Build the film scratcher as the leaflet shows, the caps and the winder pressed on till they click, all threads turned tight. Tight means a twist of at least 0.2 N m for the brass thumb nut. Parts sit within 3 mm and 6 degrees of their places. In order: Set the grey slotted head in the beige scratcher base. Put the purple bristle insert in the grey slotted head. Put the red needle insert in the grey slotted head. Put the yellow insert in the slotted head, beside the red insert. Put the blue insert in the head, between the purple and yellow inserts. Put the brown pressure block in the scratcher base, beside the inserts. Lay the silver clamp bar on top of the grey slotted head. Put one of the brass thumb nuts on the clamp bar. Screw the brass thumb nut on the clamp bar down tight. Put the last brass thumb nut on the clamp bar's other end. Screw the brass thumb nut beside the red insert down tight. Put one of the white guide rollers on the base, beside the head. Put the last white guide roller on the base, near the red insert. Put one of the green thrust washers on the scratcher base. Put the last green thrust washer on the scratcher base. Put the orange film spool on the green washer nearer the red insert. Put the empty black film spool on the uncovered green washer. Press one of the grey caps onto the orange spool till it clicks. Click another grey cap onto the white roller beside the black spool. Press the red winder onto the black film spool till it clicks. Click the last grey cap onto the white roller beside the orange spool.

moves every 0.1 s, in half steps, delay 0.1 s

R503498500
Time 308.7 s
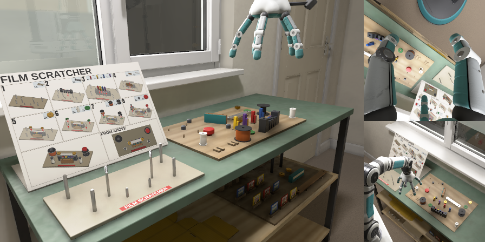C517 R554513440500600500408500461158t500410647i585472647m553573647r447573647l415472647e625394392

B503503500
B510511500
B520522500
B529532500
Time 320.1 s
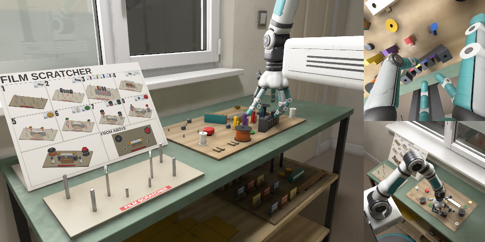C517 R579569494500600500578500438052t500466646i613463629m520527647r480528647l389464631e591415451

Rl498499498
Rl498499498
hold
Rl496499496
hold
R501500499t500502500m498497499r502497499
R500510500t500504500m496495499r503495499l497499497
R499520501t500504500r503495500
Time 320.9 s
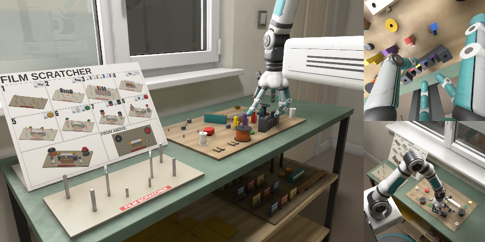C517 R579570494500600500578500438050t500467646i613463629m520526647r481527647l390464632e591415451

R500530503t500504500m497496500
R501532501t500504500m497497500r502497500
R501526499t500504500m497497500r503496500
R501516499t500504500m497496500r503496500
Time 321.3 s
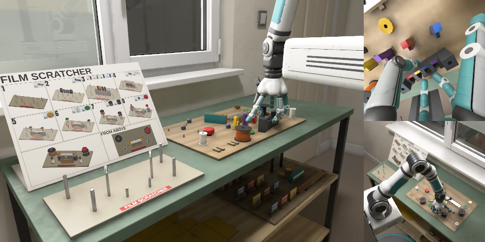C517 R578576495500600500578500438039t500472646i613463629m516522646r484522647l391464632e590419455

Rt500504500m498496500r503496500
Rt500504500m498496500r503496500
R501498499t500504500m497496500r503496500
Rt500504500m500500499r503495500
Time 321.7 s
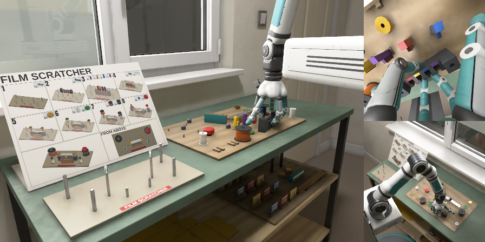C517 R578578494500600500578500438029t500477646i613463629m513518647r487518647l390464632e589421456

Rt500502500m500501499r500500499
Rt500504498i499500500m498496498r502496498
Rt500509495i497501503m494491496r505492495l501500500
Rt500514492i494502505m492487494r508487493l503501503
Ri494502505m493489494l505502504
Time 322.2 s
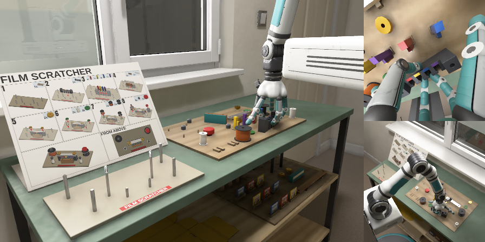C517 R578578494500600500578500438025t500479646i611464630m511517646r489517647l391465633e589421456

Rt500514493i494502505r507488493l505502504
Ri494502505l505502503
R501494499i494502505r506488493l506502504
R501490499i494502504l505502504
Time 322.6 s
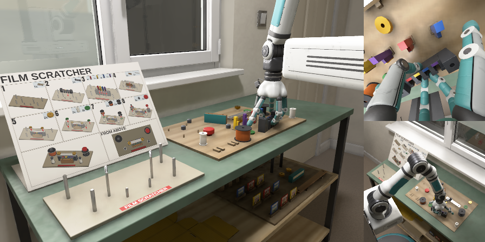C517 R578578494500600500578500438023t500480646i605466636m510516646r490516646l398467638e589421456

R501482499t500514492i495502503m495490495l507502504
R501476499l504501502
R501472499i495502503r506488493l501500500
R501476499i494502503l502501501
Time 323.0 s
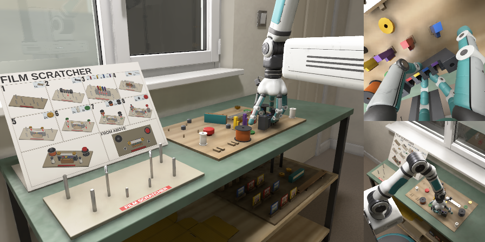C517 R578575494500600500578500438023t500480646i598468641m510516646r489515646l405469643e590419455

R503486500r505488493l504501502
hold
Ri496501502
Rl502501501
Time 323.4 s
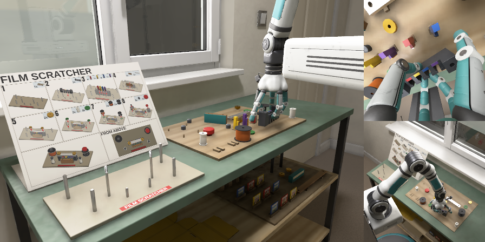C517 R578572495500600500578500438022t500480646i592470644m510516646r489515646l408470644e590417453

R501492499
R501480499
R501462499
R500436497
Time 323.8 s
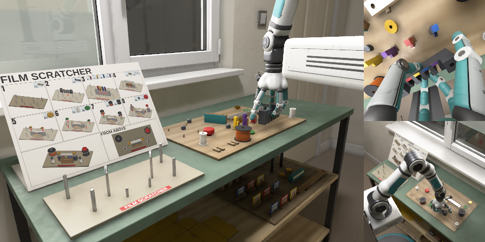C517 R578570495500600500578500438022t500480646i589471645m510516646r489515646l409471645e590416452

R495418493500492500500
R488416487499478501500
R477428477499462501500m496489494r504488494l501500500
R464454465499444499500
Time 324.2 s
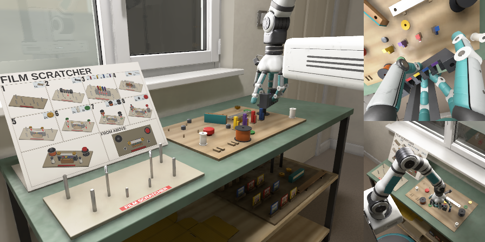C517 R576553493499600500585501447022t500479646i589471645m510516646r489515646l410471645e593406441

R454476456499426499500
R446492449500412500500
R443496444500406500500
R440496441499404501500
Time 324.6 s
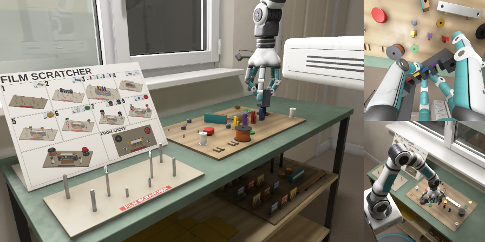C517 R565549483501600500600499503022t500479646i589471645m510515646r489515646l411471645e589402433

R440496441499404501500
R442498442499404501500
R442498442499404501500
R440496444499404501500
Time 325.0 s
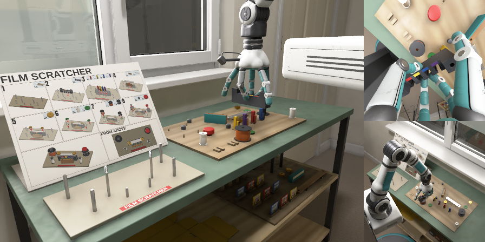C517 R552549470501600500572499569022t500479646i589471645m510515646r489515646l411471645e583400427

R440496444499402501500
R442496442499402501500r503488494
R442498442500404500500
R440496444500404500500
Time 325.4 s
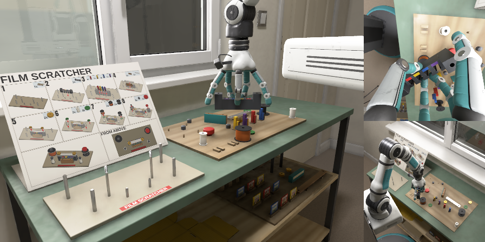C517 R538549458501600500507500600022t500479646i589471645m510515645r489515646l411471645e577400421

R440496444499404501500
R442496442499404501500
R442498442499404501500
R442496442499402501500
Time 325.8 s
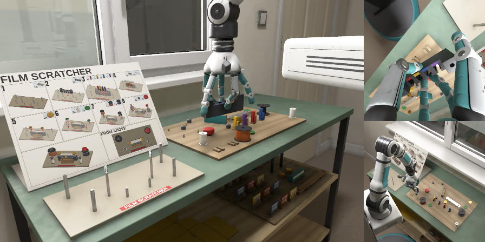C517 R525549445501600501439500579022t500479646i589471645m510515645r489515646l411471645e571400415

R442496442500402500500t499515492m497489495r503488494
R442496442500404500500
R440496444499404499500
R443496444499404499500
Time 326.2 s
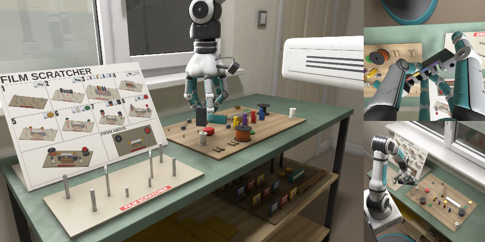C517 R511549433500600501402500517022t500479646i589471645m510515646r488515646l411471645e565402410

R442498442500404500500
R442496442500402500500
R442496442500402500500
R440496444500404500500
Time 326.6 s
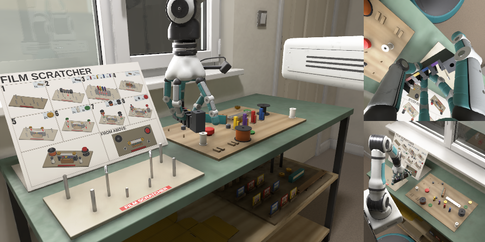C517 R498549421501600502416502446022t500479646i589471645m510515646r488515646l411471645e558405404

R440496444499404499500
R440496444499404499500t499516491m498489495
R442496442500402500500
R442496442500402500500
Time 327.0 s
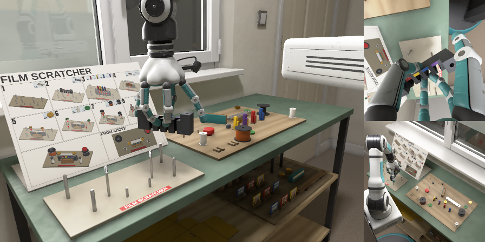C517 R484549408501600502473502404022t500479646i589471645m510515646r488515646l411471645e552409399

R443496444499406499500t499515492
R446500446499410499500
R451508453500420500500t499515491m499489495r502488494
R463520464500436500500t499516491
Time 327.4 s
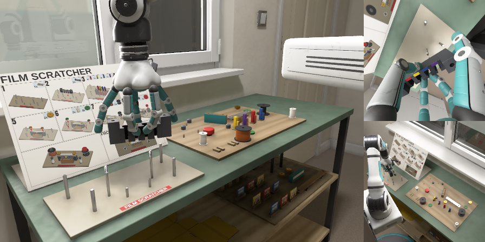C517 R471550396501600502541502409022t500479646i589471645m510515646r488515646l411471645e545415393

R473528473500454500500
R486526485500474500500t499515492r502488495
R495516493499488501500
R501506499t499515491
